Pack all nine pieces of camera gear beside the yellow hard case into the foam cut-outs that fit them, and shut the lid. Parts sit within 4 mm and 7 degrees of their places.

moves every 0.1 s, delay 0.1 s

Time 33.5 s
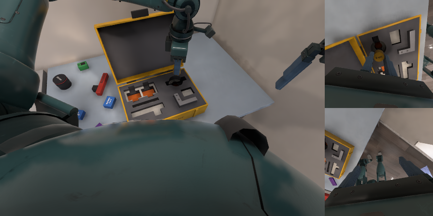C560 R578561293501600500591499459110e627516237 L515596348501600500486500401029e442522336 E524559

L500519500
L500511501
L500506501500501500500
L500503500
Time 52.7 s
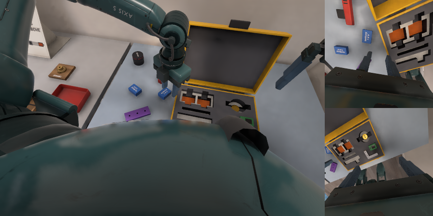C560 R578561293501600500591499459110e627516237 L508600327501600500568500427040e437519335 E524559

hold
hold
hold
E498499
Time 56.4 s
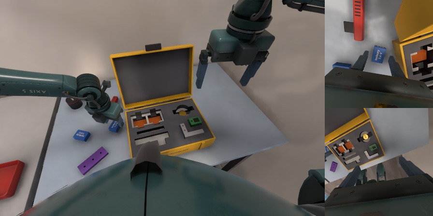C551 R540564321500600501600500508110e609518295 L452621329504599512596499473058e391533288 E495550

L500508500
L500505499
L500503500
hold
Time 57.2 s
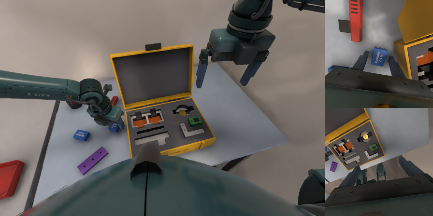C551 R540563321500600501600500508110e609518295 L452624329504599512596499472053e392534289 E495550

hold
hold
hold
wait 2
L499494500
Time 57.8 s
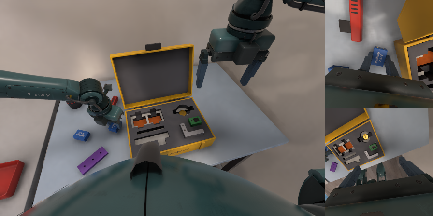C551 R540563321500600501600500508110e609518295 L452624329504599512596499472035e392534289 E495550

L499486499
L499476498501501500500
L499469497501504500500
L503465497501509500500
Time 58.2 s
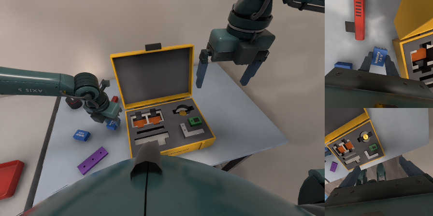C551 R540563321500600501600500508110e609518295 L451619328504599513596500472035e391531287 E495550

L509467496501514500500
L513475497500517500500
L515483498500517500500e505490503
L515490499500517500500e508493506
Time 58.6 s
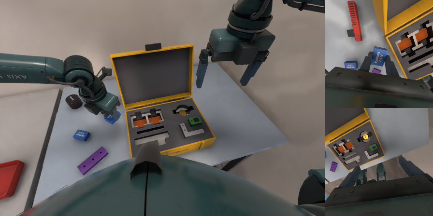C551 R540563321500600501600500508110e609518295 L454606327507599513589500455035e389526285 E495550

L516492500500518500500e509494507
L517494500499518500500
L518495500499517500500
L518496500500517500500
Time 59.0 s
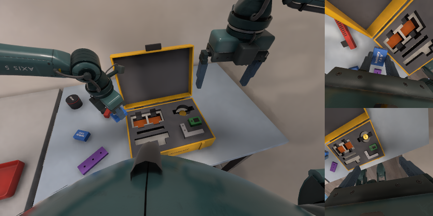C551 R540564321500600501600499508110e609518295 L462602326510599510572500431035e393523288 E495550

L518496501500517500500
L518496501500518500500
L518496501500518500500
L519497501500517500500
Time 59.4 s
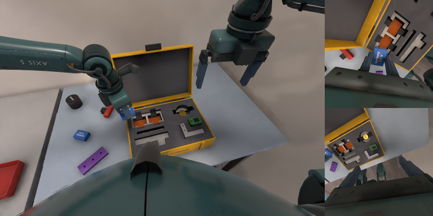C551 R540564321500600501600499508110e609518295 L469600327511599508555500416035e398523292 E495550

L519500501500516500500
L517506501500514500500
L513512501500511500500
L508516501500507500500
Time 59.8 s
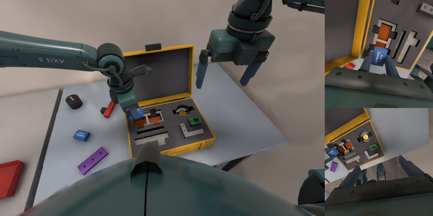C551 R540564321500600501600500508110e609518295 L478601327513599505531500405035e404525296 E495550

L503515500
L501511500500501500500
L500506500
L500503500
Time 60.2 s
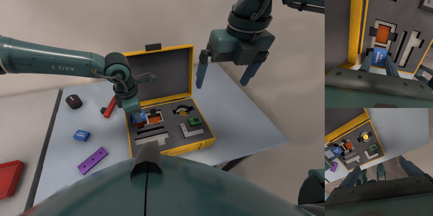C551 R540564321500600501600499508110e609518295 L479607327513599504527500404035e406528298 E495550

hold
hold
L500500500
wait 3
L500502500
L500505499
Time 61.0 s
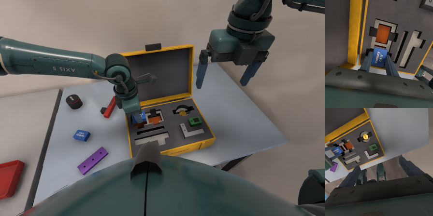C551 R540564321500600501600500508110e609518295 L479608327513599504527500404035e406529298 E495550

L500507499
L500507500
L500507501
L500509500e504501502
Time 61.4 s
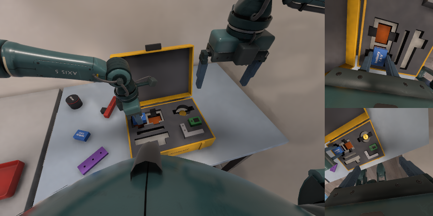C551 R540564321500600501600500508110e609518295 L479610327513599504527500404035e407530299 E495550

L500510500
L500509500
L500510500
L500510500
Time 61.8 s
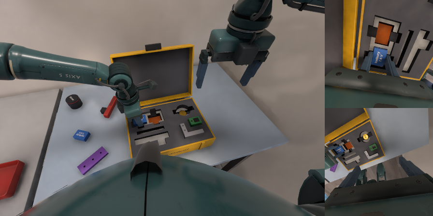C551 R540563321500600501600500508110e609518295 L479614327513599504527500404035e408531299 E495550

L500506500
L500502500
L500501500
hold
hold
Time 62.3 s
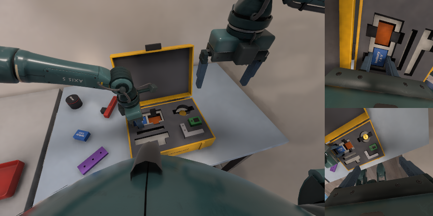C551 R540563321500600501600500508110e609518295 L479617327513599504527500404035e408533300 E495550

L500501500500500500510
L500501500500500500505
hold
hold
hold
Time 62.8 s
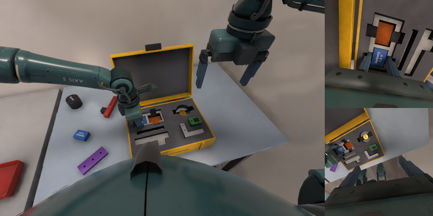C551 R540563321500600501600500508110e609518295 L479617327512599504527500404040e408533300 E495550

hold
L500494500
L500488500
L500482500
L498478500500500500518
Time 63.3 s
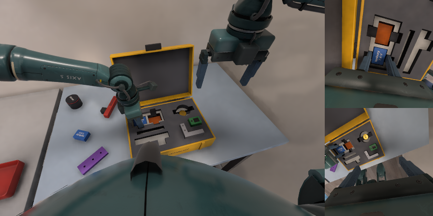C551 R540563321500600501600500508110e609518295 L479614327513599504527500404040e408532300 E495550

L493472499499501501500
L484469497499504501500
L470480494499508502500
L457493492500511503500
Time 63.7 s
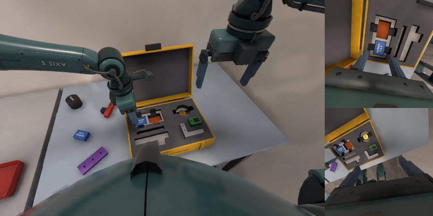C551 R540563321500600501600500508110e609518295 L474602326512599503523500403058e403526296 E495550

L451502491500512503500e468498475
L450504491499512503500
L450504492499512503500
L450505492500512503500
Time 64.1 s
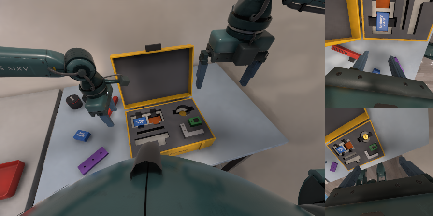C551 R540564321500600501600500508110e609518295 L454603323508600501506501400058e390525286 E495550

L451506491500512503500
L451508491500512504500
L453514492500511504500
L457519493500510503500e484507474
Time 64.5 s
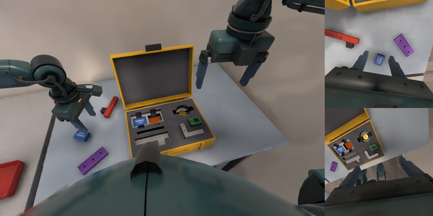C551 R540564321500600501600500508110e609518295 L432606319503600501488501401058e378528272 E495550

L469524495500508502500e491508485
L482525497500505501500e496508494
L492522499500502501500
L497515500
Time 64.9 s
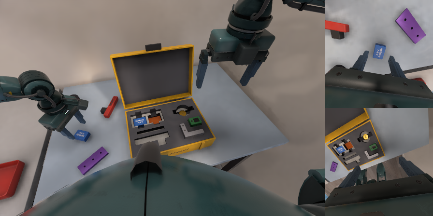C551 R540563321500600501600500508110e609518295 L421616317501600500478501402058e374532265 E495550

L500508500
L500504500
L500502500
hold
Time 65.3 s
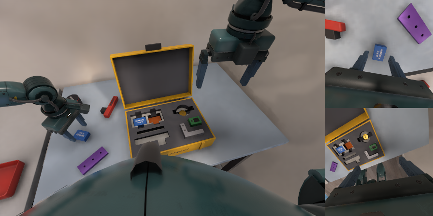C551 R540563321500600501600500508110e609518295 L421619317500600501478501402058e374533266 E495550

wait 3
L500505500
L500509500
L500512499
L500511500
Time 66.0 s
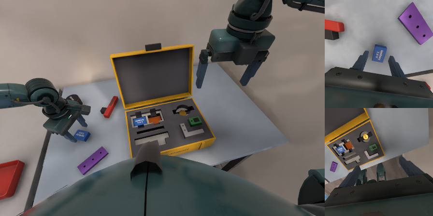C551 R540563321500600501600500508110e609518295 L421621317500600501478501402058e374534267 E495550

L500509500e499508500
L500505500e498510497
L499503499e498505497
hold
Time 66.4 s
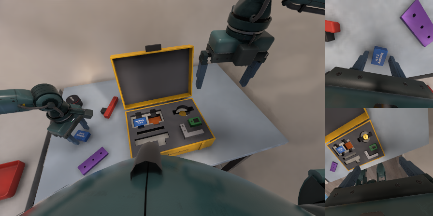C551 R540564321500600501600500508110e609519295 L421625317500600500478501402058e374538267 E495550

hold
L500500501500500500466
hold
hold
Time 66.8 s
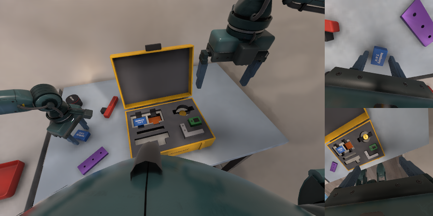C551 R540564321500600501600500508110e609518295 L420625317500600501478501402058e374538267 E495550

hold
hold
hold
hold
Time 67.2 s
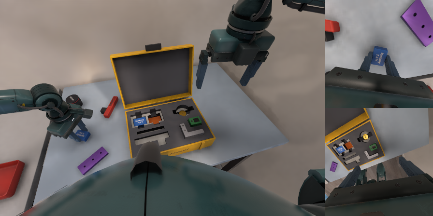C551 R540564321500600501600500508110e609518295 L420625317500600501478501402035e374538267 E495550

hold
L500493500
L502486500
L506476501500499500500
L513470502500498500500
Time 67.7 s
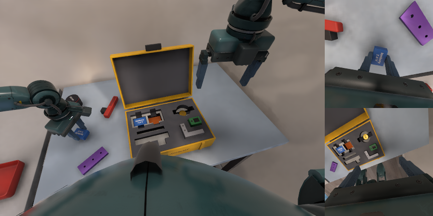C551 R540564321500600501600500508110e609518295 L421621317500600501478501402035e374537266 E495550

L525468505500495500500
L537470507500493500500
L544476509500491500500e521486531
L548483509500491500500e526487535
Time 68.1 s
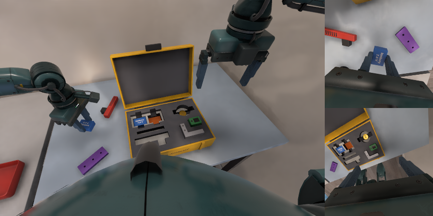C551 R540564321500600501600499508110e609518295 L433608319500600501486501401035e377532271 E495550

L550489509500490500500e530491536
L551491510500490500500e534494536
L551493511500490499500e537495534
L551494510500490499500
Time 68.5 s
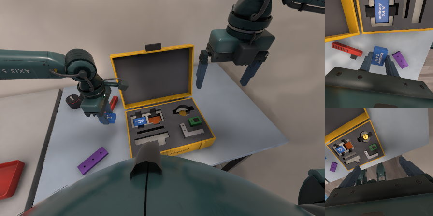C551 R540564321501600501600499508110e609518295 L455603323500600500501500400035e389528286 E495550

L551494510500490499500
L551494510500490500500
L551495510500490500500
L550497509501491500500
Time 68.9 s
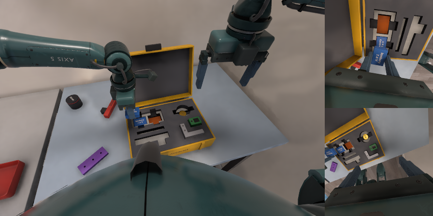C551 R540564321501600501600499508110e609518295 L476601328500600500516500401035e407527298 E495550

L542504508501492499500
L531511506500494499500
L517515504
L506515502500499500500e510504503
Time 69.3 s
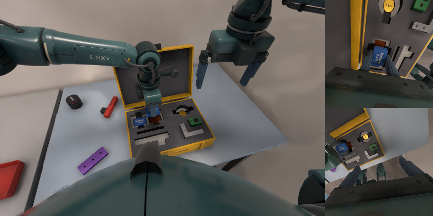C551 R540564321500600501600499508110e609518295 L493604331501600500526499404035e423529305 E495550

L501512500501499500500e504501501
L500506500e500501500
L500503500
hold
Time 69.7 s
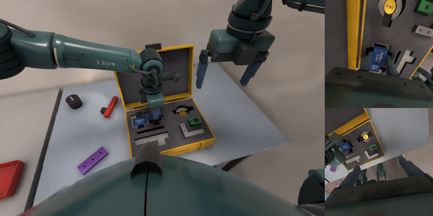C551 R540564321500600501600500508110e609518295 L493608331501600501527500404035e425531306 E495550

hold
L499500500
hold
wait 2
L500502500
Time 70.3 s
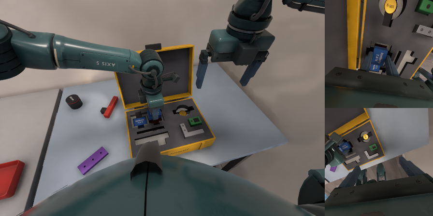C551 R540564321500600501600500508110e609518295 L493608331501600501527500404035e425531306 E495550

L500505500
L500506500
L500506500
L500508499
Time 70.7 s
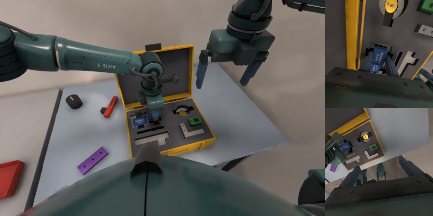C551 R540564321500600501600500508110e609518295 L493610331501600501527500404035e425532306 E495550

L500510499
L500510500
L500509501
L500509500
